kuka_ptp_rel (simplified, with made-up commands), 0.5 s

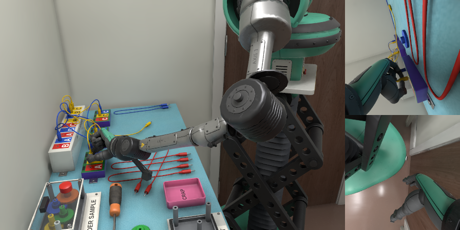R joints -3 21 -68 34 20 -20 51, -22 -271 449, -68 -6 -73, 73 -6 -68, 96, tips 15 -12 123, 21 106 124, 4 106 125, -13 107 122, -28 104 102. L joints -20 53 -9 94 10 11 -36, 464 398 844, 84 35 -42, -41 91 -6, 0, tips 15 -35 105, 19 -55 108, 7 -45 64, -10 -43 57, -22 -42 51. Torso joints 350. Base. Camera -103 953 1319, 40 -81 -42, -90 -43 -3

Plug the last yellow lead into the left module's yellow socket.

R: PTP_REL {A1 0.00, A2 0.15, A3 -0.01, A4 0.31, A5 0.06, A6 -0.23, A7 -0.02}
L: PTP_REL {A1 1.26, A2 -0.57, A3 -1.21, A4 -1.76, A5 -0.37, A6 0.90, A7 -0.04}
L: GRIP(0.0)
L: SET_thumb({thumb_x 0.7, thumb_y -3.4, thumb_z -3.2})
L: SET_index({index_x 0.7, index_y 3.2, index_z -4.1})
